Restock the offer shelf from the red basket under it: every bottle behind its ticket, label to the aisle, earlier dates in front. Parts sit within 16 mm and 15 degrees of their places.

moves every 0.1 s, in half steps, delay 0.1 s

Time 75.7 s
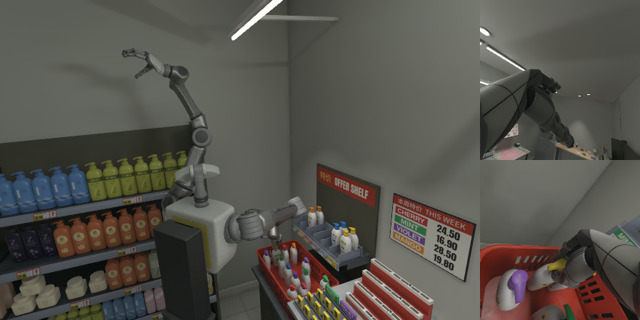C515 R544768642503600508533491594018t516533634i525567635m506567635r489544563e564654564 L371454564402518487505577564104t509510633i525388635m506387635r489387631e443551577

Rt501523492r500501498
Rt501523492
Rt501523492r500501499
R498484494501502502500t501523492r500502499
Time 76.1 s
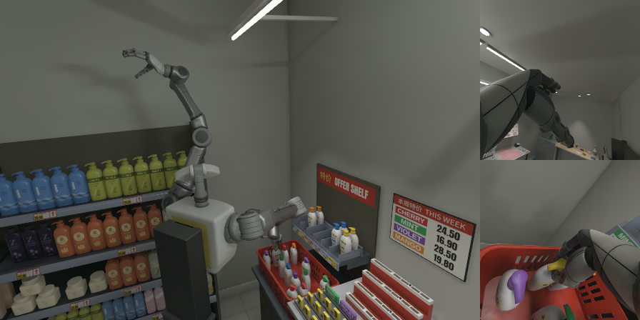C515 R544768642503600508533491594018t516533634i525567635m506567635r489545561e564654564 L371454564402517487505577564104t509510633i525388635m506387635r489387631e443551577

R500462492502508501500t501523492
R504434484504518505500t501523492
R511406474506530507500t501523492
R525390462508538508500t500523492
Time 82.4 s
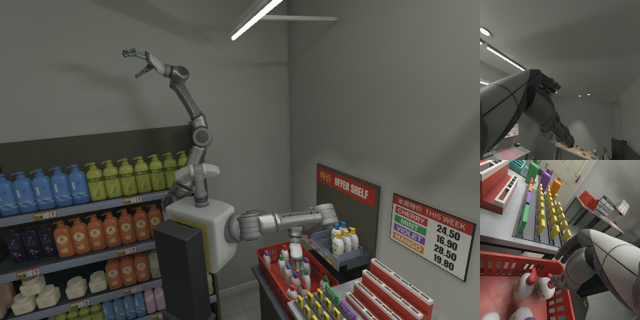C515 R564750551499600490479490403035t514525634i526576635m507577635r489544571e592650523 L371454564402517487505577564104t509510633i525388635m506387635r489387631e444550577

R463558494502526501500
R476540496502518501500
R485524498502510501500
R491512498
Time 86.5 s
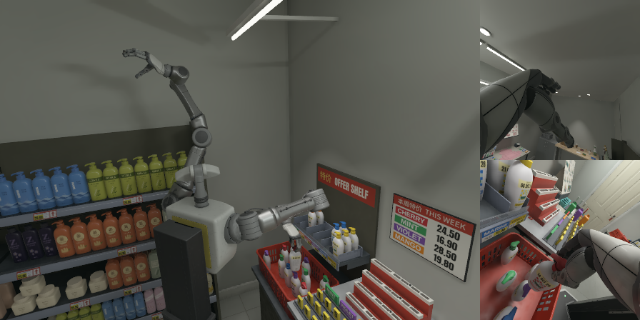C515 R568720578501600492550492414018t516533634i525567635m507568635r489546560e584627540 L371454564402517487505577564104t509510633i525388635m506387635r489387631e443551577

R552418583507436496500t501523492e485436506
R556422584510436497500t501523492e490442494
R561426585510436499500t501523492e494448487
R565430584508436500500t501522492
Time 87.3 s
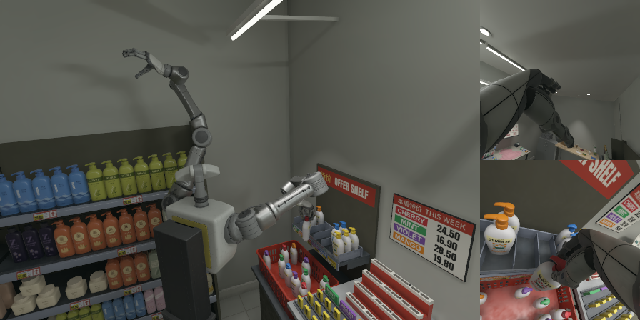C515 R595692613502600504599498489017t516534634i525564635m507569636r489546560e584610533 L371454564402517487505577564104t509510633i525388635m506387635r489387631e443551577

R599482564503432495500t500522492
R598496556500434492500t500522493
R593510545499442490500t500522493
R579520536501450489500t500522493m499486494
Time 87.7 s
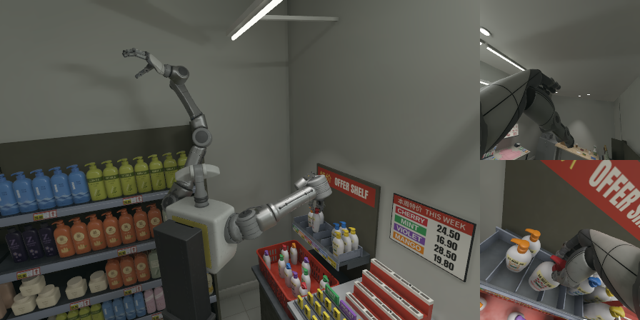C515 R615690625503600503593496535017t516534634i526564635m507569636r489546560e587616531 L371454564402517487505577564104t509510633i525388635m506387635r489387631e443551577

R561530525504462491500t500522492
R542532517504474493500t500522492
R524530510503486495500t500522492
R509528504501494498500t500522492
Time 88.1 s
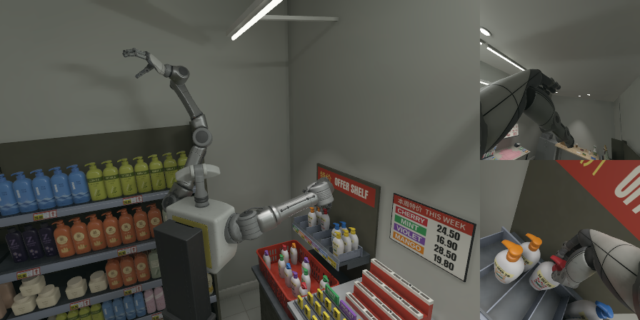C515 R627697631507600504582492557017t516534634i526564635m507569636r489546560e588624531 L371454564402517487505577564104t509510633i525388635m506387635r489387631e443551577

R500520500t500522492
R498512499501498498500t500522492
Rt500521492
R499504496500500500500t500521492m499486493
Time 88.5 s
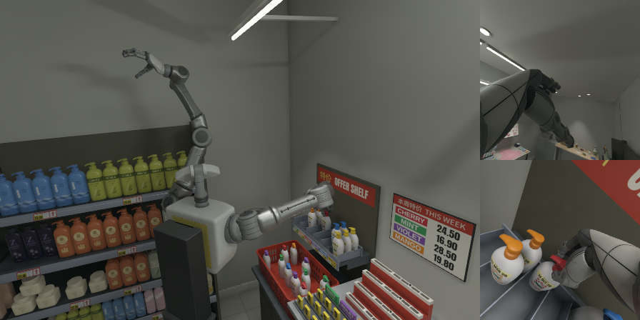C515 R628700631508600505581491559016t516534634i526565635m507569636r489546560e588625531 L371454564402518487505577564104t509510633i525388635m506387635r489387631e443551577

R499504498t500521492
Rt500521493
R498506499t499516495i499494498m500489495
R497504497t500505499i500498500m500496499
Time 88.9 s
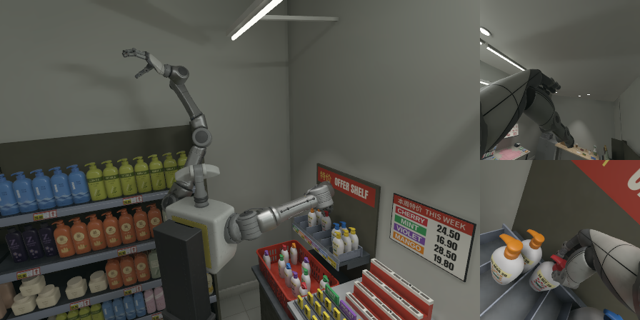C515 R628701631507600505581491558016t516534633i526565635m506569635r489546560e588626532 L371454564402517487505577564104t509510633i525388635m506387635r489387631e443551577

Rt500499500i500501500m500500501
Rm500501500
Rt500499500
Rt500499500i500501500m500501499
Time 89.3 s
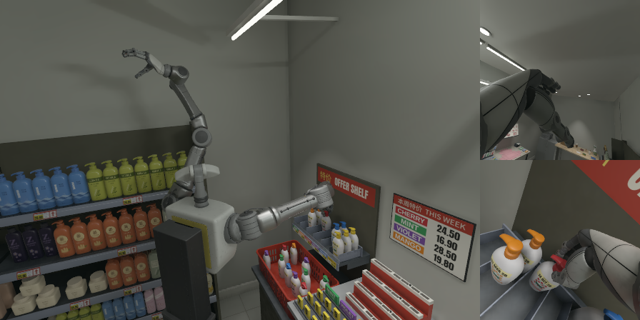C515 R628701631508600505581491558020t516532633i526566635m506571636r489546560e588626532 L371454564402517487505577564104t509510633i525388635m506387635r489387631e443551577

R498498499t500497500i500503500m500502500
Rt499493500i500509500m500506500r500499503
R497490497i500511500r500498506
R503474495i499509500r500498508
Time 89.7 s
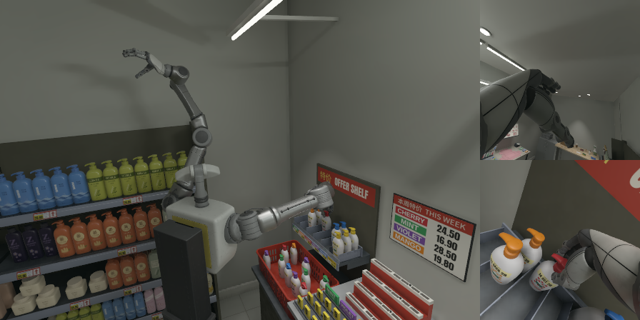C515 R629701631507600505581491558030t515528634i526572635m506575635r489546562e588626531 L371454564402517487505577564104t509510633i525388635m506387635r489387631e443551577

R510458491i499502500m501500500r500498507
R513446488t500500501r500499505
R508444485m500499500
R483462478502496499500
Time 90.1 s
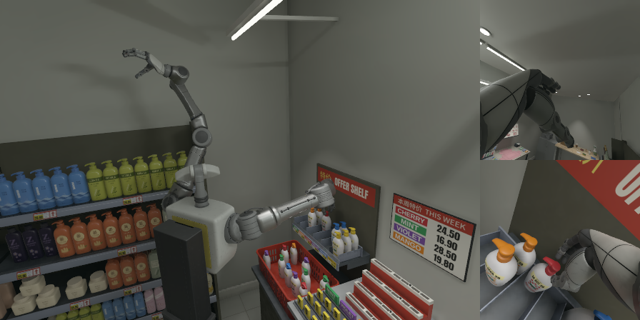C515 R631693629507600505581491558035t514525634i525577635m507576635r489543570e589622528 L371454564402517487505577564104t509510633i525388635m506387635r489387631e443551577

R456486469504494501500r500500501e508474462
R428516458504490501500
R408538451505488503500
R396562448505486505500
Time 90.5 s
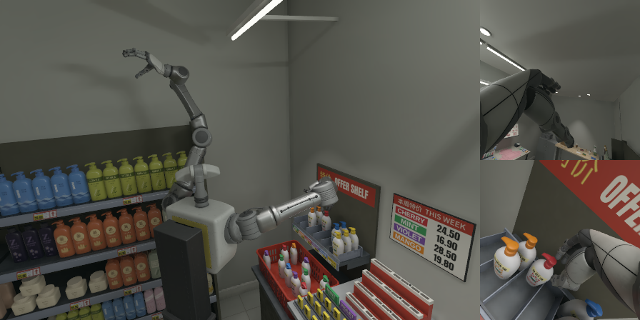C515 R621692623507599509577489562035t514525634i525577635m507576635r489543571e591617518 L371454564402517487505577564104t509510633i525388635m506387635r489387631e443551577

R397578450504484507500
R400588453504484507500
R405592456504486507500
R407594457504486507500
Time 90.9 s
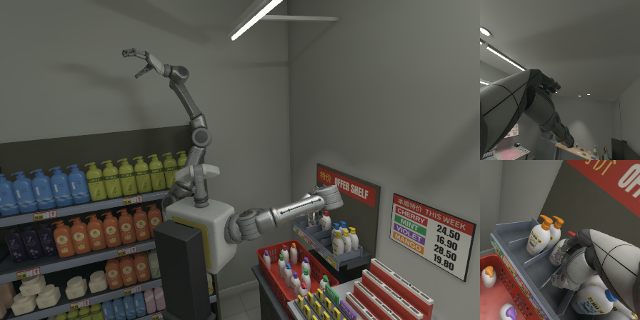C515 R600709613503599513571489570034t514525634i525576635m507576635r489543571e594622512 L371454564402517487505577564104t509510633i525388635m506387635r489387631e443551577

R408594459502484508500
R408596461502484508500
R410598461504486507500
R414600459504486507500e503568510
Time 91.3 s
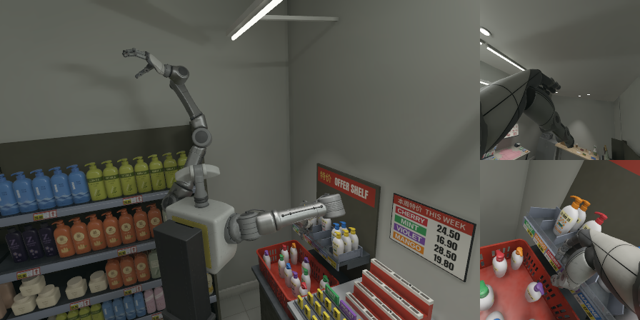C515 R582729605496599516563490577034t514525634i525576635m507576635r489543571e595634511 L371454564402517487505577564104t509510633i525388635m506387635r489387631e443551577

R419600462504486505500e499572511
R431594467502486506500e496576507
R443584474502488506500
R457566481503490503500
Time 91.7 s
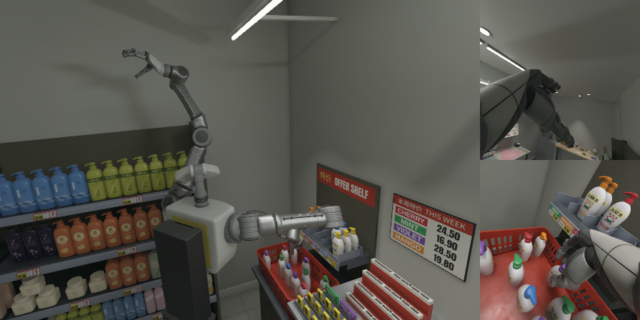C515 R566750598490598517556492583034t514526634i525576635m506576635r489543571e595649512 L371454564402518487505577564104t509510633i525388635m506387635r489387631e443551577

R472548487502494501500
R483532492
R491518496500498500500e497530490
R496506499
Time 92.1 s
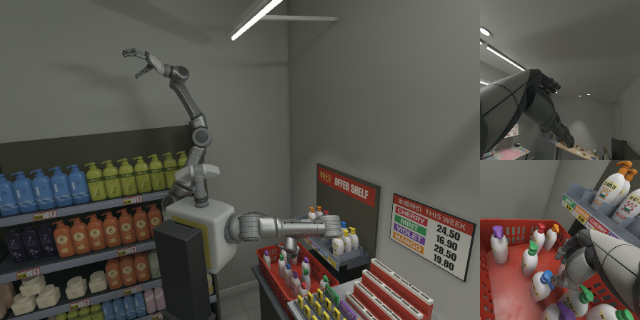C515 R561759596488598518553491585034t514525634i525576635m506576635r489543571e594657511 L371454564402517487505577564104t509510633i525388635m506387635r489387631e443551577

hold
hold
R498498499
R496502499
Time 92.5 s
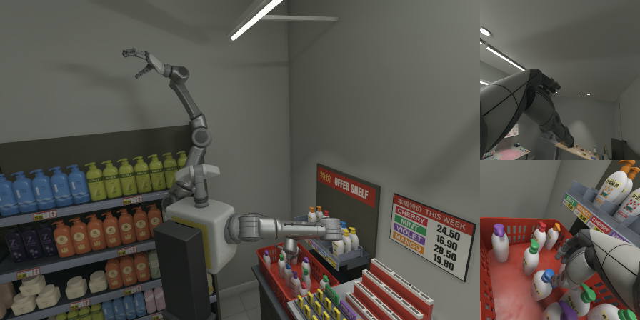C515 R561760596488598517552491585034t514525634i525576635m506576635r489543571e594658510 L371454564402517487505577564104t509510633i525388635m506387635r489387631e443551577

R493516498501498502500e496536478
R488532495e490566463
R488542495502498501500e485578461
R489542499502498499500t500503500m500498500e482576466
